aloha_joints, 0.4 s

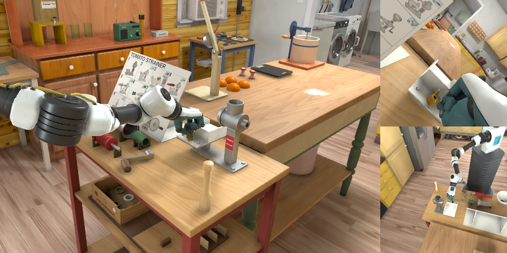R joints -11 75 75 36 -32 45, 417 -749 104, 13 -26 -96, 81 -53 26, 0, tips 21 44 80, 17 47 124, 6 43 75, -10 40 66, -22 39 60. Torso joints 378. Base. Camera -589 -836 620, 90 8 -43, 11 -99 4
[-0.199, 1.306, 1.313, 0.622, -0.559, 0.790, 0.00, 0.021, 0.044, 0.080, 0.017, 0.047, 0.124, 0.006, 0.043, 0.075, -0.010, 0.040, 0.066, -0.022, 0.039, 0.060, 0.378, 0.000, 0.000, 0.000]

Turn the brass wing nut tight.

[-0.100, 1.209, 1.334, 0.472, -0.700, 0.854, 0.00, 0.021, 0.044, 0.080, 0.017, 0.048, 0.124, 0.006, 0.043, 0.075, -0.010, 0.040, 0.066, -0.022, 0.039, 0.059, 0.378, 0.000, 0.000, 0.000]
